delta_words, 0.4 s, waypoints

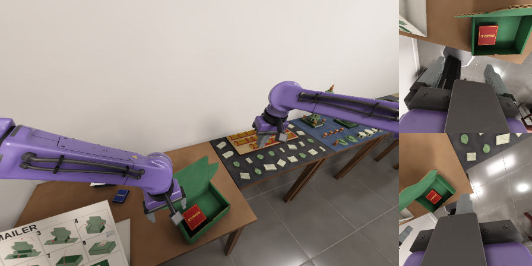R 235 383 410, -1 99 14, 100 0 8, 0. L -102 493 210, 0 100 1, 91 -1 41, 90. Base. Camera 765, 0 63 78, 100 0 0

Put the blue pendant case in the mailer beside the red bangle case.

R away 1 L left 91 up 21 away 51 cw 8 close 4
